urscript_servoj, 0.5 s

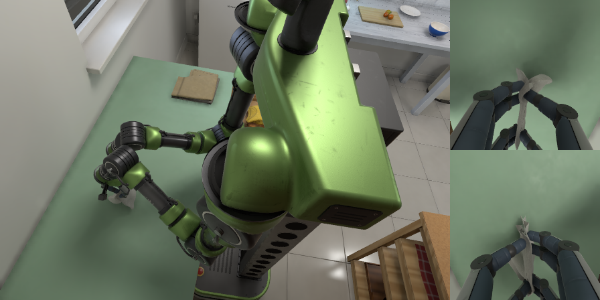R joints -26 2 116 -16 -84 -156, 473 -57 288, -5 0 -100, -100 1 5, 0, tips 0 -7 142, 12 11 145, -12 10 144. L joints -29 3 114 -16 -84 -155, 474 36 288, -5 -1 -100, 100 -2 -5, 0, tips 0 5 142, 12 -9 145, -12 -9 145. Torso joints 657. Base. Camera 127 419 1190, 0 -58 -82, -99 -13 9
servoj([-0.4615, 0.0307, 2.0279, -0.2822, -1.4654, -2.7216]) # right
rq_move(254) # right
set_thumb([0.000, -0.007, 0.142]) # right
set_index([0.012, 0.011, 0.145]) # right
set_middle([-0.012, 0.010, 0.144]) # right
servoj([-0.5002, 0.0569, 1.9974, -0.2821, -1.4657, -2.7097]) # left
rq_move(255) # left
set_thumb([0.000, 0.005, 0.142]) # left
set_index([0.012, -0.009, 0.145]) # left
set_middle([-0.012, -0.009, 0.145]) # left
set_torso([0.657])
set_base([0.000, 0.000, 0.0000])

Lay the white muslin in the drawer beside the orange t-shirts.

servoj([-0.4682, 0.0275, 2.0698, -0.2800, -1.5244, -2.7307]) # right
rq_move(255) # right
set_thumb([0.000, 0.003, 0.137]) # right
set_index([0.012, 0.002, 0.141]) # right
set_middle([-0.012, 0.001, 0.140]) # right
servoj([-0.5084, 0.0560, 2.0374, -0.2801, -1.5286, -2.7179]) # left
set_thumb([0.000, -0.005, 0.137]) # left
set_index([0.012, 0.002, 0.140]) # left
set_middle([-0.012, 0.003, 0.140]) # left
set_base([0.000, 0.000, 0.0001])
